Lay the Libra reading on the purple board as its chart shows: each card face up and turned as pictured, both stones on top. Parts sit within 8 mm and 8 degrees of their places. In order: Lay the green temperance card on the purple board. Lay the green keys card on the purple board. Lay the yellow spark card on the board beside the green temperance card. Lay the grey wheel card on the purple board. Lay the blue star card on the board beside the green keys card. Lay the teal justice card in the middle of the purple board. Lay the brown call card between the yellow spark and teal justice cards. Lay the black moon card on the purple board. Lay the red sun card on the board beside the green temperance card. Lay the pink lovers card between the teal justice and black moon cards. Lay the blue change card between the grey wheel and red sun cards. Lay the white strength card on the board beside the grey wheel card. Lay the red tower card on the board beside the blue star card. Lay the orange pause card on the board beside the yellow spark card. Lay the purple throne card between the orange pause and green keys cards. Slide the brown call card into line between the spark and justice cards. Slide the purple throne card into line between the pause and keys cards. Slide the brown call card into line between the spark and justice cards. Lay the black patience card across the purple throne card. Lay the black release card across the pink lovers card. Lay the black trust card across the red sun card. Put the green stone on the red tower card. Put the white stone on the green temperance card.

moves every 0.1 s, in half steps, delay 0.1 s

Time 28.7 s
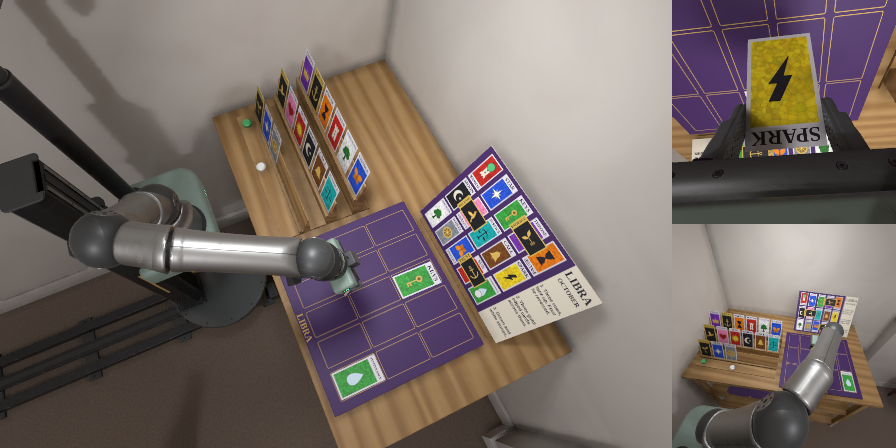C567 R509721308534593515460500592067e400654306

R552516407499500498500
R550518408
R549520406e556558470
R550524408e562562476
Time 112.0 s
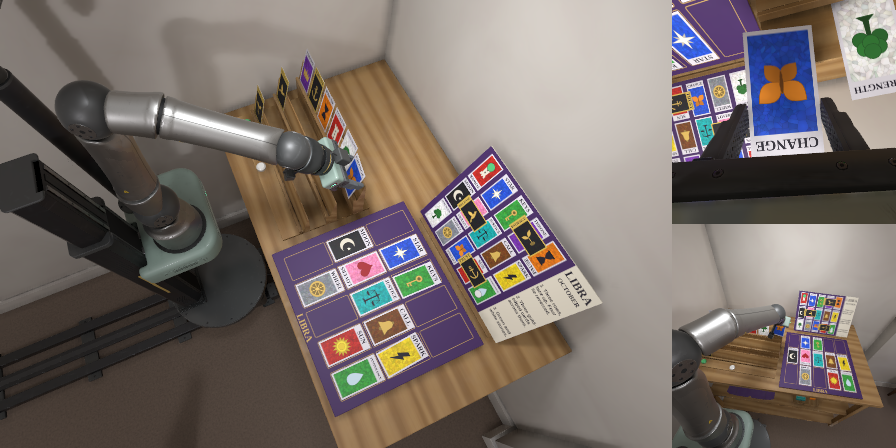C567 R508707371560577522479489597067e387633362

R495508458520532508500
R493510459518532509500
R494510461518532509500
R494512461517532507500
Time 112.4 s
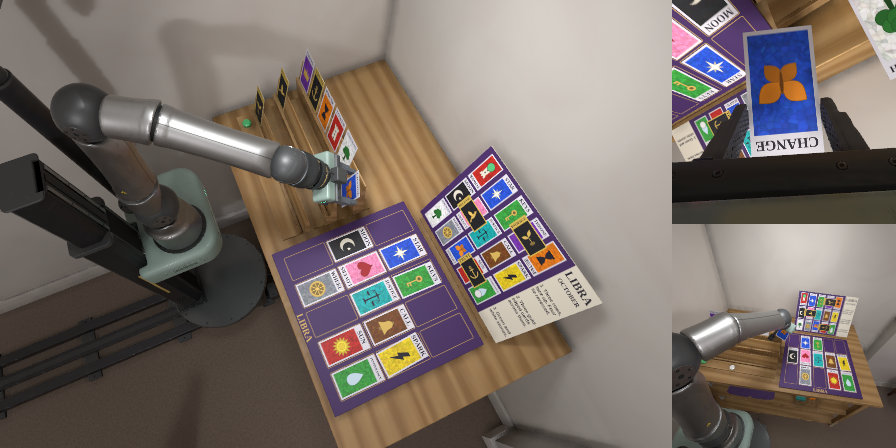C567 R507709362560578518504474597067e387633361

R494514461517532507500
R494514461518532509500
R494516461518532509500
R494516461517532507500
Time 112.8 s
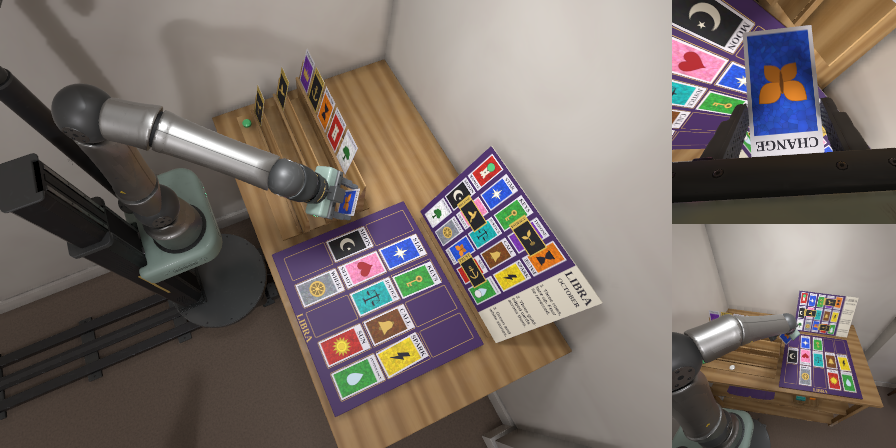C567 R505712353559579514530462588067e388633361

R492516462519532506500
R493516463520532508500
R493516463518532509500
R494518461517532507500
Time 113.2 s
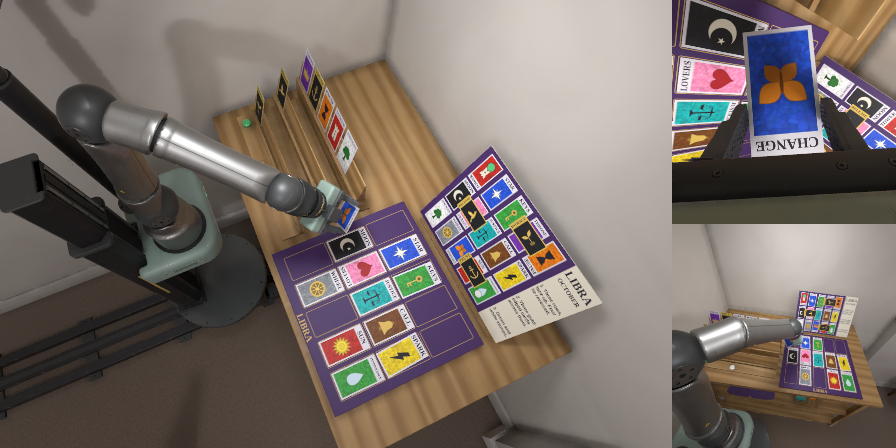C567 R504716345558581511552453571067e390634361

R493518463517532507500
R491518464518532509500
R491518464520532508500
R493520463519532506500e521504510
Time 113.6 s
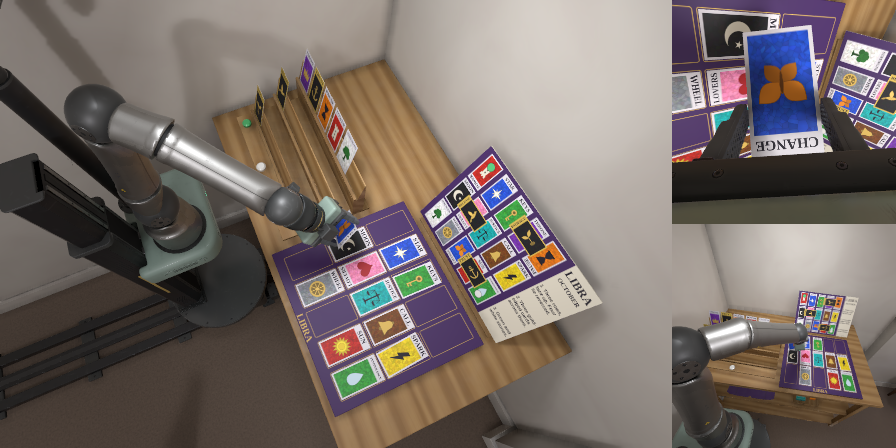C567 R502720337555583509570448549067e393634361

R493520463517532507500
R492520466517532507500
R491518464517532507500
R491520464518530509500
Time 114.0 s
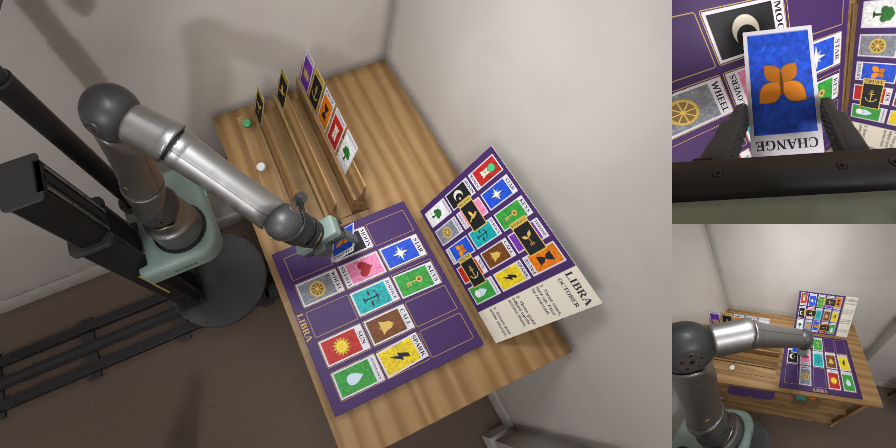C567 R500725329552585507582448522067e398635363

R491520464520532508500
R491520464520532508500
R490520467517532507500
R490522467517532507500
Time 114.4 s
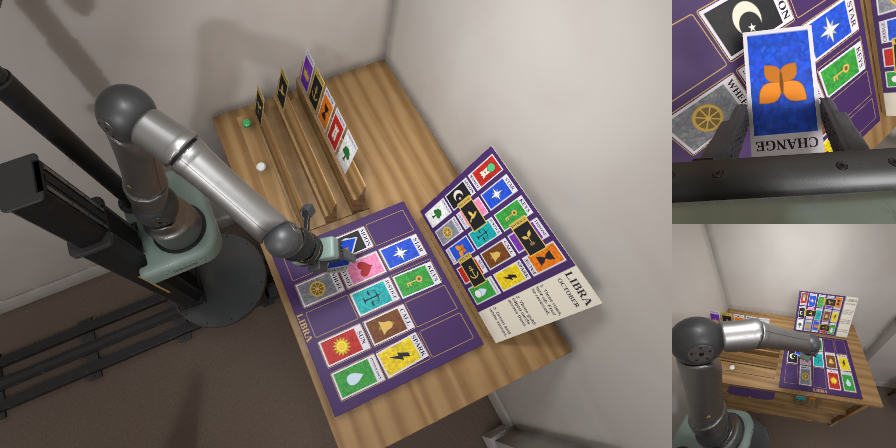C567 R498729321548587507588452494067e404637364

R489520465517532507500
R492520466518532509500
R490522467520532508500
R490522467519532506500
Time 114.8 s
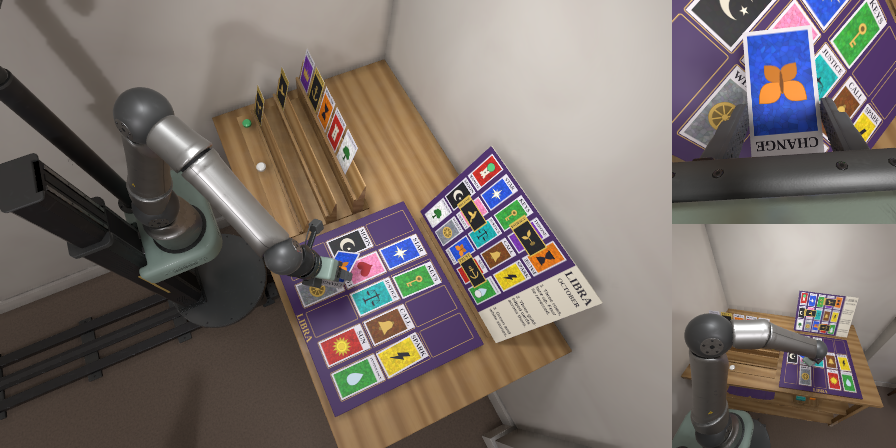C567 R496734313545589508585460466067e411640363

R490522467517532507500
R490522467518532509500
R490522467520532508500
R489522470519530506500
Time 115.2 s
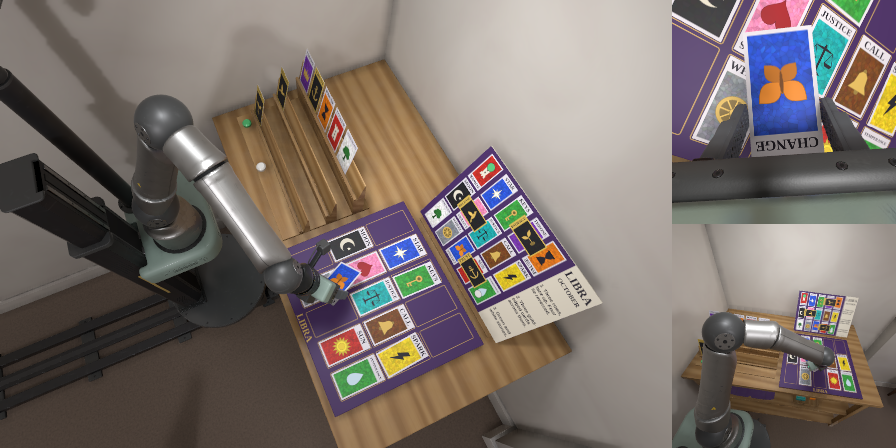C567 R494739306541590510575472440067e419643362

R489524470517532507500
R491524469517532507500
R492524470517532507500
R490526471518532509500
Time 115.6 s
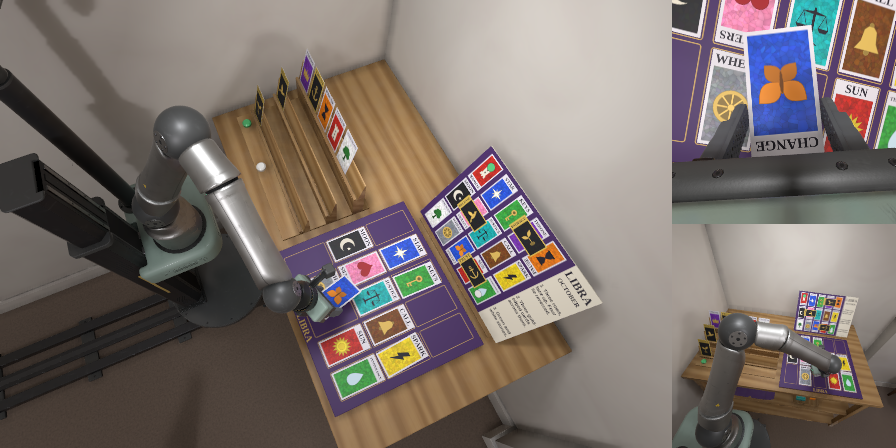C567 R492744299539591513559486421067e426647359

R490532471518530509500e541528484
R490536471516528505500e540528482
R494538479511520504500e531524482
R495538485506512504500
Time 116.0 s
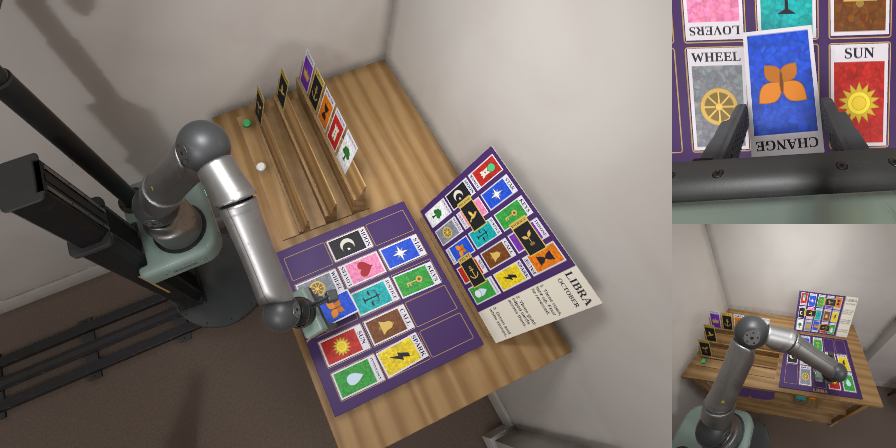C567 R490752293537591516542498409067e435653355

R496524493
hold
hold
hold
R500510500
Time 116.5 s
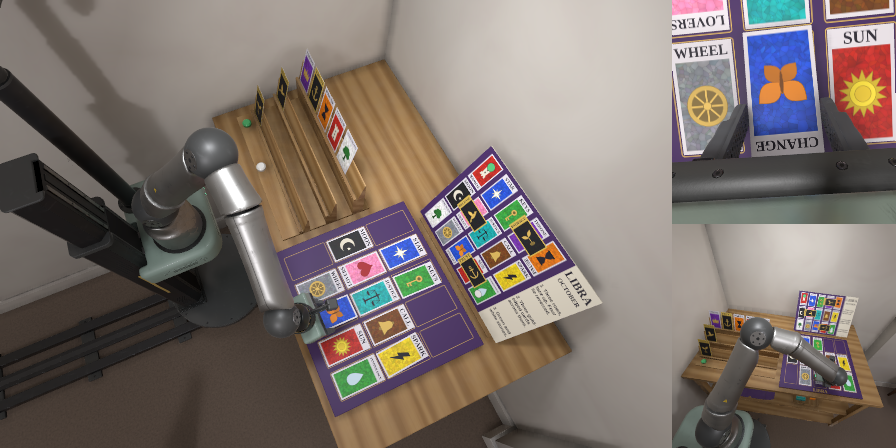C567 R490755292537592516540500409067e436654354

R500518500
R500520500
R497516499
hold
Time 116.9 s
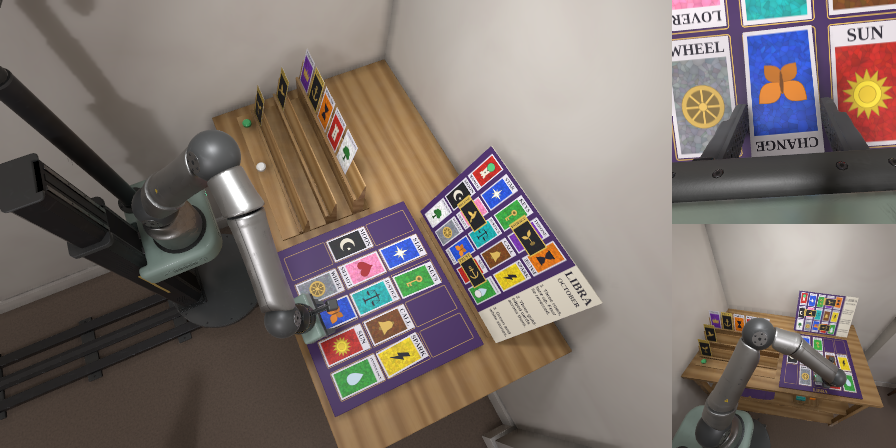C567 R490758292537592516540500409067e438656353

R500502500502500499509
R500500500
R500500500500500500500
hold
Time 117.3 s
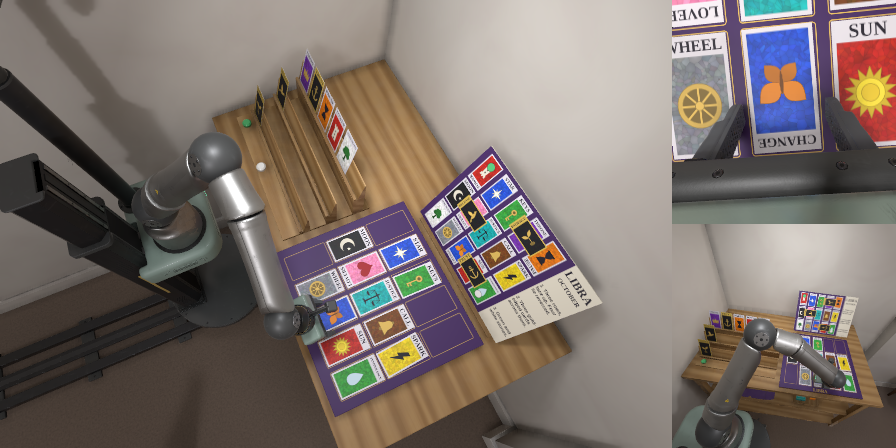C567 R489759292537591517540500408076e438656352

R500500500
hold
hold
R500478504
R500454513497496499500
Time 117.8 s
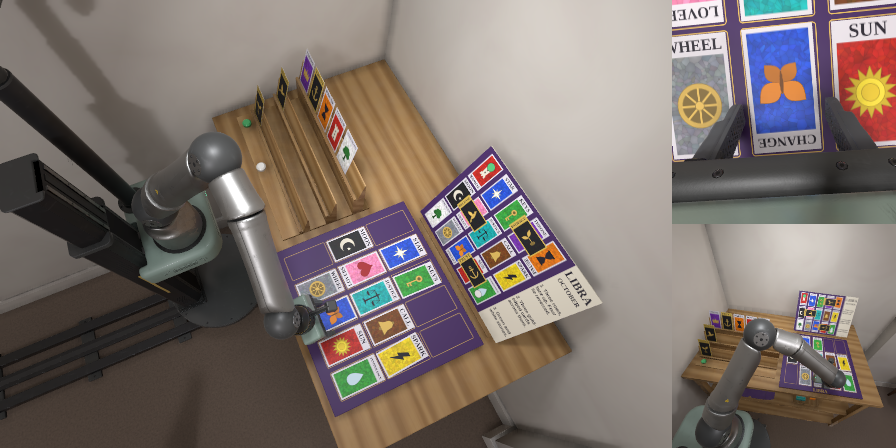C567 R489757293537591517540500409076e437655353

R502448530492486497500
R503456547488478495500
R503466552486472494500
R502476544483468493496
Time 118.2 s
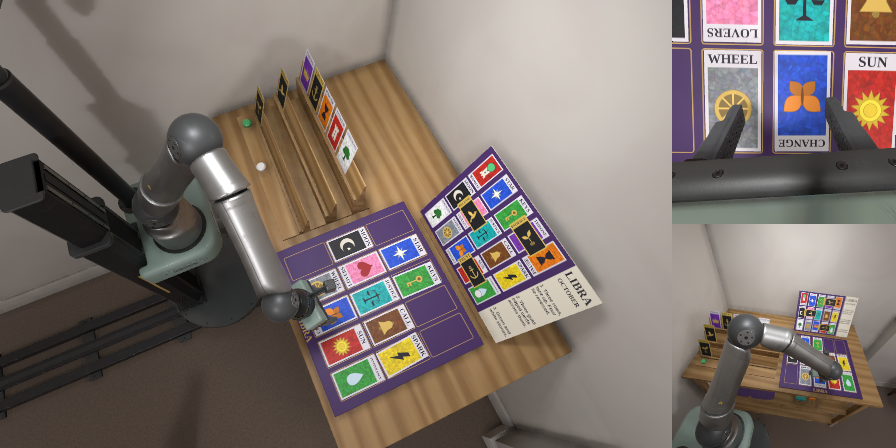C567 R490747302538591515554491416076e427647359

R504482540481468494500
R504482540483468493500
R504484540483468493500
R503484538483468493500
